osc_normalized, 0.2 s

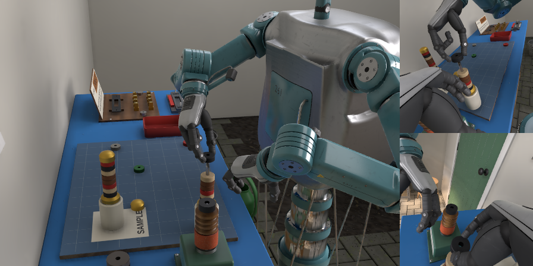R 427 138 228, -25 34 -91, 81 59 0, 16, tips 15 25 124, 16 67 125, 6 45 63. L 366 261 187, -34 -25 -91, -59 81 0, 64, tips 15 -6 124, 24 -86 126, 6 -85 125. Base. Camera 784 952 696, -35 -84 -42, -93 38 1

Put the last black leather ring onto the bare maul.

[0.001, 0.002, -0.037, 0.000, 0.000, 0.000, 1.00, 0.000, 0.000, 0.000, 0.000, 0.000, 0.000, 0.000, 0.000, 0.000, 0.000, 0.000, 0.000, 0.000, 0.000, 0.000, -0.25, 0.000, -0.015, 0.000, 0.000, 0.014, 0.001, 0.000, 0.010, 0.000, 0.000, 0.000, 0.000]
